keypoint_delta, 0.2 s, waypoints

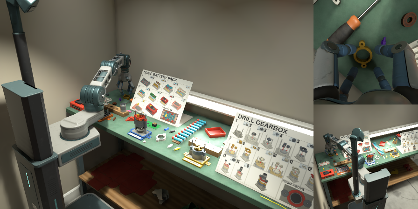R -234 733 1860, 0 100 0, -89 0 45, 65, tips 0 -42 157, 40 0 157, 0 42 157, -41 0 157. Base. Camera 791, 1 41 91, 100 -1 0

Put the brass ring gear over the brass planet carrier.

R503498506507500503495500499t500500501i502500500m500501501r499500501 B500500500
